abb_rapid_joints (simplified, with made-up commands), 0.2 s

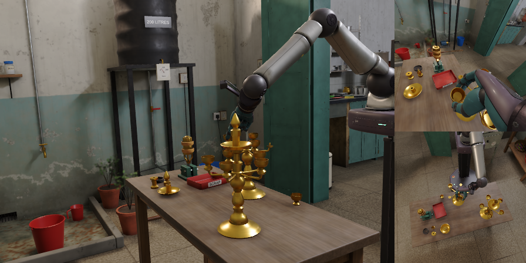R joints 3 52 6 74 127 -71 -19, 644 -144 246, 37 -26 -89, -57 -82 1, 34, tips 15 22 124, 24 71 125, 7 71 125, -10 42 56, -22 42 51. Torso joints 736. Base. Camera 1190 1016 462, -34 -93 -15, -94 35 -5
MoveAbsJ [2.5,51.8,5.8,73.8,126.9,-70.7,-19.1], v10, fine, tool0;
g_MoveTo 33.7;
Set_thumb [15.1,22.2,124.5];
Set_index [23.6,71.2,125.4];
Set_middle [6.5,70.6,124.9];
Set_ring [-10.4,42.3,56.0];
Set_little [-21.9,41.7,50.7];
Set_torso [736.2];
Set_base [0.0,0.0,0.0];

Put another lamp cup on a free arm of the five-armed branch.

MoveAbsJ [3.0,51.3,6.0,75.1,126.9,-68.6,-17.7], v30, fine, tool0;
g_MoveTo 18.9;
Set_thumb [16.1,34.2,122.4];
Set_index [22.9,65.0,124.3];
Set_middle [5.6,66.6,123.9];
Set_ring [-10.6,42.5,55.8];
Set_little [-21.5,41.7,50.6];
